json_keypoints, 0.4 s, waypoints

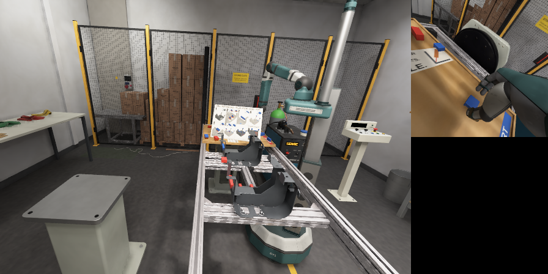R 457 -274 57, 14 12 -98, 63 -78 0, 44, tips 15 17 124, 21 77 125, 4 76 125. Base. Camera 103 1436 517, 41 -85 -34, -89 -45 5
{"arm": {"points": [440.2, -288.3, 175.4, 436.9, -249.4, 57.5, 477.4, -299.6, 57.4], "thumb": [15.1, 17.0, 124.3], "index": [21.2, 76.7, 125.5], "middle": [4.0, 76.4, 125.1]}, "base": [0.0, 0.0, 0.000]}

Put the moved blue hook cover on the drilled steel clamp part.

{"arm": {"points": [433.8, -293.4, 149.2, 438.4, -251.0, 32.4, 474.9, -304.1, 32.4], "thumb": [14.9, 16.7, 124.2], "index": [21.2, 77.1, 125.3], "middle": [4.1, 76.5, 125.0]}}
